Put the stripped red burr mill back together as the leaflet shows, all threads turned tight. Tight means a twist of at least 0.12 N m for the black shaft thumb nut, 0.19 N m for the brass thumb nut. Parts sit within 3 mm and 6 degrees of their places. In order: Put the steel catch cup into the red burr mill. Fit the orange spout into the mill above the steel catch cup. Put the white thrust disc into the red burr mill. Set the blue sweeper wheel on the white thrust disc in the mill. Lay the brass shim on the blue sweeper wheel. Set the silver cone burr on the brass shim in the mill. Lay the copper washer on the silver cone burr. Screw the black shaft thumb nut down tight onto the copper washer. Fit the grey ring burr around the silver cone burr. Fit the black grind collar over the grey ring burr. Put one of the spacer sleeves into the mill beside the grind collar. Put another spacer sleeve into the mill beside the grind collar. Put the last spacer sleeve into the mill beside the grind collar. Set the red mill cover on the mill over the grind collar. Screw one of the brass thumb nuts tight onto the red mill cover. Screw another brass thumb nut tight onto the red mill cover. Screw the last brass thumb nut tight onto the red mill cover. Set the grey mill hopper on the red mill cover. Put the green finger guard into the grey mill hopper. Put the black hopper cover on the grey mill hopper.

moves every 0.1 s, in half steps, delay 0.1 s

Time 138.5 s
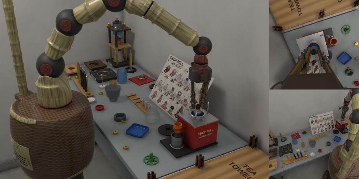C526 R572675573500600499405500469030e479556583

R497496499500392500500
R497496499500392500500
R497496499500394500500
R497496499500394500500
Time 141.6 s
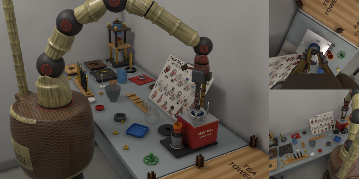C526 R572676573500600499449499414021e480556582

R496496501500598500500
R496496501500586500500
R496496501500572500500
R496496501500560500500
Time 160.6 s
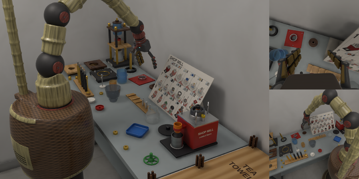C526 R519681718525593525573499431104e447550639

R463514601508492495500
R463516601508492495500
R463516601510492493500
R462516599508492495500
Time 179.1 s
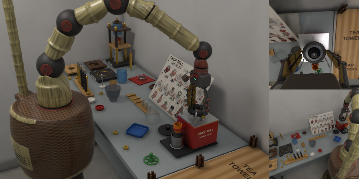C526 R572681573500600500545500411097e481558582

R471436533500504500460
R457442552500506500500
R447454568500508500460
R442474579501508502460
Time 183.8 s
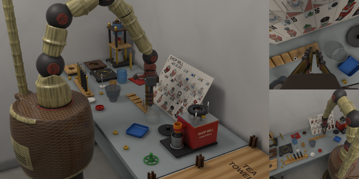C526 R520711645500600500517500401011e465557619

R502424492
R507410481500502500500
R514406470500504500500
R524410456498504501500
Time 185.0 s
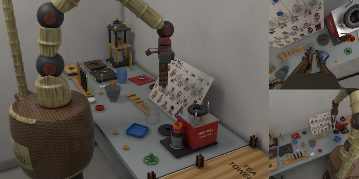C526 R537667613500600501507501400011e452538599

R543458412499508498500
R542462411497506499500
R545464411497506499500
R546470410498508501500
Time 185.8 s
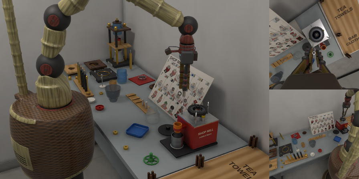C526 R556654577500600501497501400011e461541585

R542508415497506499500
R535520432
R523528451499502498500
R510526472
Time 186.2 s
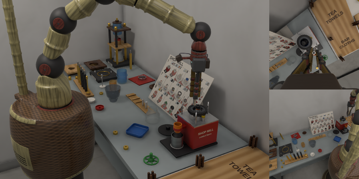C526 R566657558499600500493500400011e470547577

R503518486
hold
R497500499
hold
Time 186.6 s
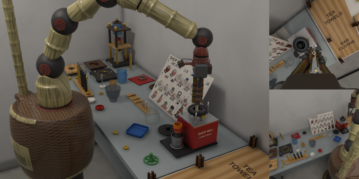C526 R567661555500600500493500400011e472550575

hold
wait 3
R496498501
R494498499
R494500499
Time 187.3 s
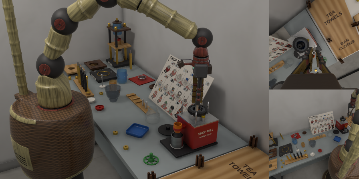C526 R567661555500600500493500400011e472550575

R494504499
R496506501
R497506499
R497506499
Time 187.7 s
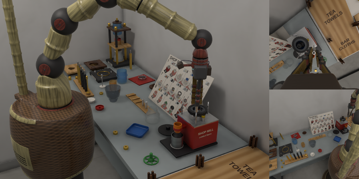C526 R566663555500600500493500400011e473550575

R497508499
R497506499
R497506499
R496502501
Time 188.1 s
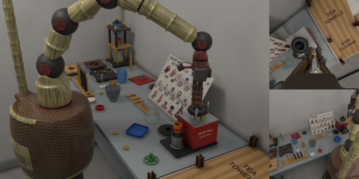C526 R567665555500600500493500400011e473551575

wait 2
R497496499
hold
R497502499
R497510499
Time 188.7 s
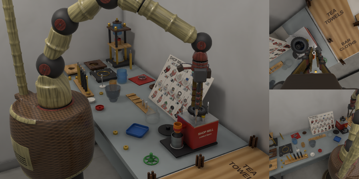C526 R567666555500600500493500400011e473551575

R496522501
R497532499
R497540499
R497540499
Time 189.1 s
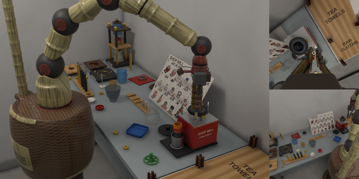C526 R567671555500600500493500400011e475553575

R496532501
R496522501
R496510501
R496502501
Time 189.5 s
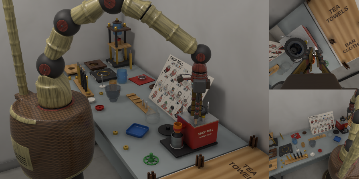C526 R567678555500600500493500400011e478556574

hold
hold
R496496501500500500508
hold
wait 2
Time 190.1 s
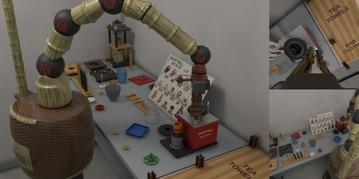C526 R567679555500600500493500400011e478556574

R497496499
hold
hold
hold
R498482501
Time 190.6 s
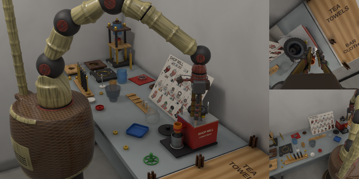C526 R566679555500600500493500400019e478557574

R497464502500500500507
R492442510
R486432519
R476436540500496500500
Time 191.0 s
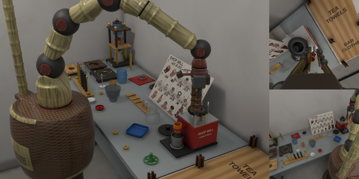C526 R566673556500600500493500400020e475554575

R466452558
R458472575500494500500
R453488586500494500500
R449504590501494502500
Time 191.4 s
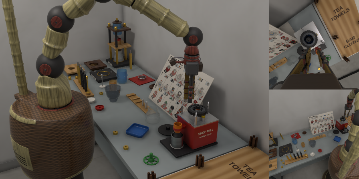C526 R559663570501600499497499400026e467546581

R449512590501494502500
R449522590501492502500
R451526589502492499500
R453528588502494499500
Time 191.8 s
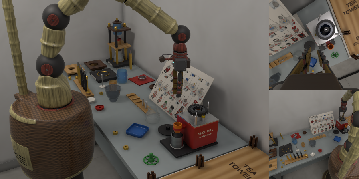C526 R550666587500600499501499400026e461542589

R451530587503494501500
R451534587501494502500
R450538585501492502500
R453538586502492499500
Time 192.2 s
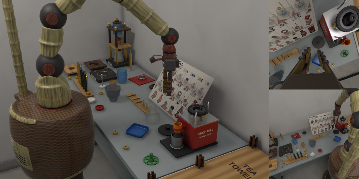C526 R539675608500600499506499400026e457541596

R450540585502494499500
R452540584503494501500
R452542584503492501500
R454544583501492502500
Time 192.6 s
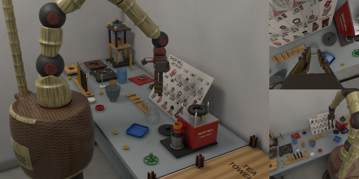C526 R531683624500600499511499401026e456543604

R454546583500494500500
R456548579502494499500
R458546575
R463542565503496501500
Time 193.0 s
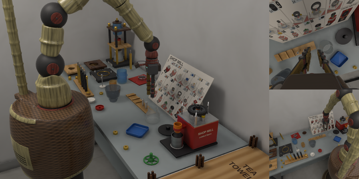C526 R521695644501600499516499401026e457547614

R467538552
R480528535
R489516519
R495504508
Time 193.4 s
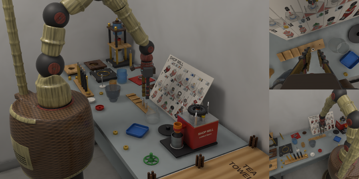C526 R516702653500600499518499402026e458551621

hold
hold
hold
R499498498
hold
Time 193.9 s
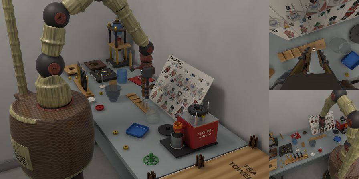C526 R515703654500600500518500402026e458552622

R499498498
R499498498
hold
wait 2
R499514498
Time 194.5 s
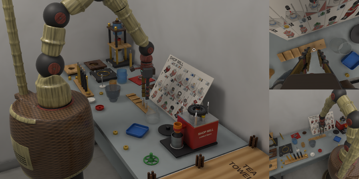C526 R515703654500600500518500402026e458552622

R499532498
R499538498
R499532498
R499520498
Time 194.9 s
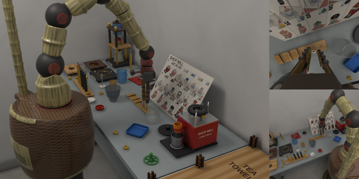C526 R516710654500600500518500402026e461555624

R496510498499500498483
R499502498
hold
hold
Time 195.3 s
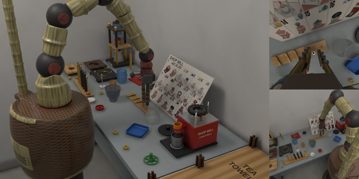C526 R515713654500600499518499402026e463557625

hold
hold
hold
hold
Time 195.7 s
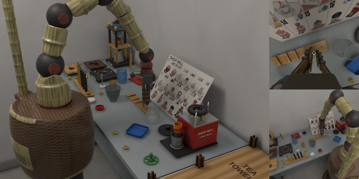C526 R516713654500600500518499402011e463557625

hold
R497498499500500500497
hold
hold
hold
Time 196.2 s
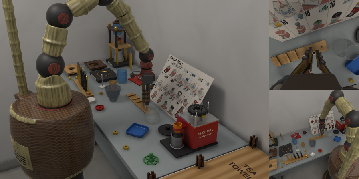C526 R515713654500600499518499402011e463557625

R497496499
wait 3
R497484499
R499468498
R503444491
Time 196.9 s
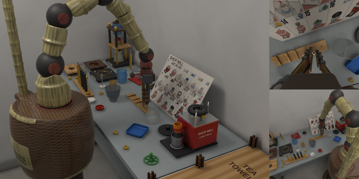C526 R515712654500600499518499402011e462557625

R507428481500498500500
R517418467502496499500
R523418451501494502500
R532424439501492502500
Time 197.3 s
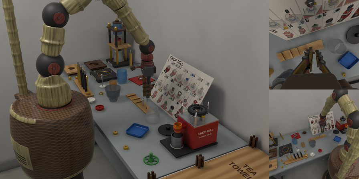C526 R517698651501600500519500402011e457549619

R536430431498492501500
R538436427498490501500
R539438424498490501500
R541442421499490498500
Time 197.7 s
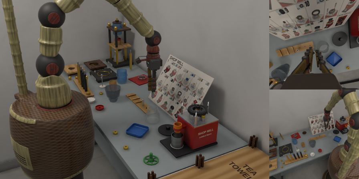C526 R524684637500600501525501403011e453542609

R543446419499490498500
R540450419497490499500
R542452418497492499500
R544454417498492501500
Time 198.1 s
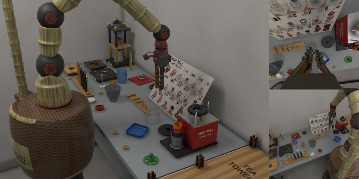C526 R533672620500600501532501405011e452539601

R542456415498490501500
R544460414499490498500
R543464412499492498500
R542470415497492499500
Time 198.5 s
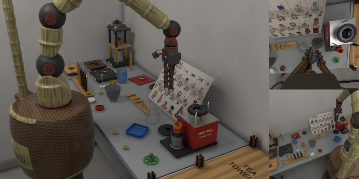C526 R543664602500600501539501408011e455538594

R540478419497492499500
R535488429499494498500
R527498442
R516506463
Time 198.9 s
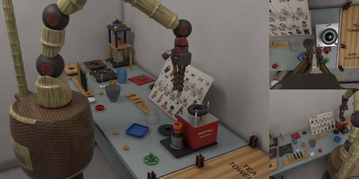C526 R552660585500600501544501410011e460540588

R509506480
hold
hold
R496496501
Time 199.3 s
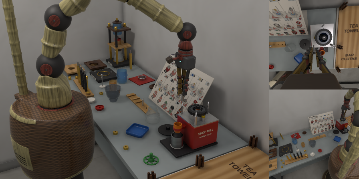C526 R555661579500600500544500410011e462542585

R497498499500498500500
R497498499
hold
hold
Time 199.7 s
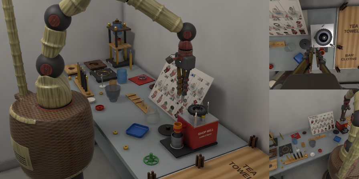C526 R555661579500600500544500410011e463542585

hold
R496494501
R497494502
hold
hold
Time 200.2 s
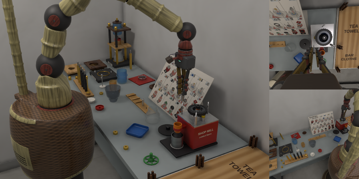C526 R555661579500600500544500410011e462542586

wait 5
R497498499
R497502499
R497506499
R497506499
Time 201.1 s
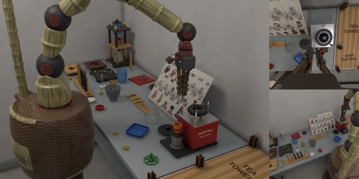C526 R555662579500600500544500410011e463542586

R496506501
R496506501
R496506501
R497508499
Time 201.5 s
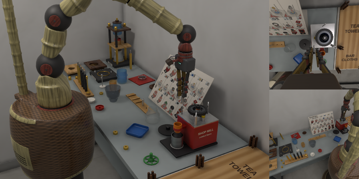C526 R555664579500600500544500410011e463543585

R497508499
R497504499
hold
hold
